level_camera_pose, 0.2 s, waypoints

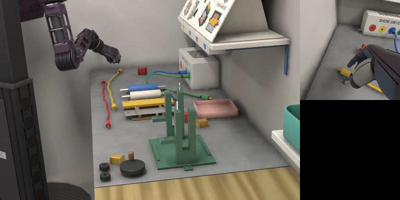R -200 567 2165, 9 85 52, 99 0 -17, 14, tips 12 21 104, 13 58 106, 5 36 62, -8 34 56, -17 33 50. Base. Camera 1447, -2 34 94, 100 5 0
R450642791509585552599500483014t500500500i500500500m500500500r500500500l500500500 B500500500

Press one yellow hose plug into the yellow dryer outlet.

R455652790510584553598499482014
